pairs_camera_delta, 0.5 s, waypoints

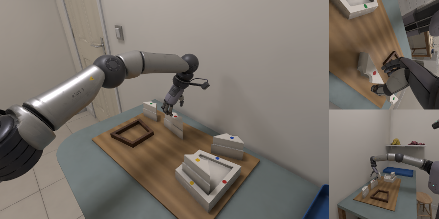R 46 -2 806, 13 53 84, -74 62 -28, 48, tips 13 9 105, 18 70 105, 4 69 105, -11 70 102. Base. Camera 531, -5 -86 -50

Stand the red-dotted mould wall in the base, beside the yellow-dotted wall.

position x=+2 y=+37 z=+22 rotation rx=+0.1 ry=+0.1 rz=+0.0 grip=+1 thumb thumb_x=+0 thumb_y=-1 thumb_z=+0 index index_x=+0 index_y=+0 index_z=+0 middle middle_x=+0 middle_y=-1 middle_z=+0 ring ring_x=+0 ring_y=+0 ring_z=+0 | base forward=+0 left=+0 turn_left=+0.0
